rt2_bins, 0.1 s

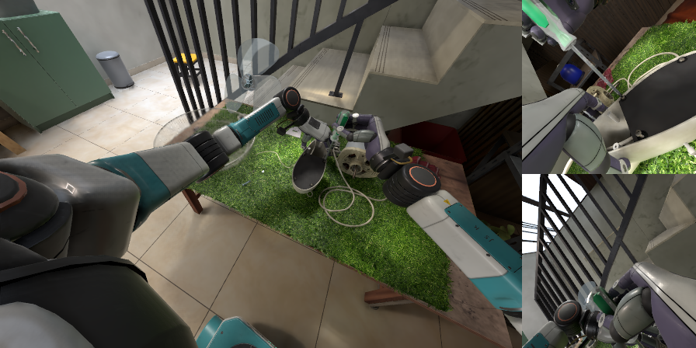R 632 87 270, 7 99 -11, 96 -3 28, 10, tips 15 33 121, 20 60 122, 4 56 121, -13 57 119, -27 56 107. L 697 130 94, 20 -15 -97, -13 97 -18, 71, tips 15 -7 122, 21 -96 121, 4 -89 123, -13 -87 119, -28 -88 105. Camera 175 42 544, 53 35 -77, 55 -84 0

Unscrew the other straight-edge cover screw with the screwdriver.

0 128 127 128 131 128 110 255 128 128 128 128 128 128 128 128 128 128 128 128 128 128 128 128 128 128 128 128 128 102 128 128 128 128 128 128 128 128 128 128 128 128 128 128 128
